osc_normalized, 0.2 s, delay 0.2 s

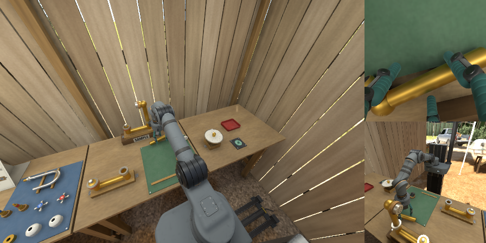R 700 19 32, 0 -3 -100, -40 91 -3, 80. Base. Camera 17 135 810, 69 -31 -66, -41 -91 0

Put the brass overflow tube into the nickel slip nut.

[-0.004, 0.008, 0.052, 0.003, 0.037, 0.551, -0.25, 0.000, 0.000, 0.000]
